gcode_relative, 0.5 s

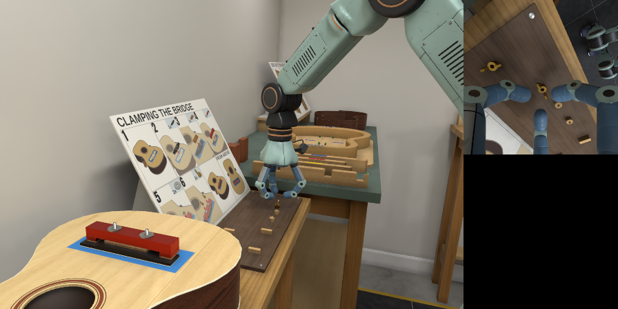R 413 -234 27, -1 1 -100, -49 87 1, 30, tips 0 -23 132, 20 12 132, -20 11 133. Base. Camera 225 628 354, 33 -91 -24, -94 -35 2

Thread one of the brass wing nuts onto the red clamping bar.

G91 G1 X-0.8 Y0.9 Z-24.5
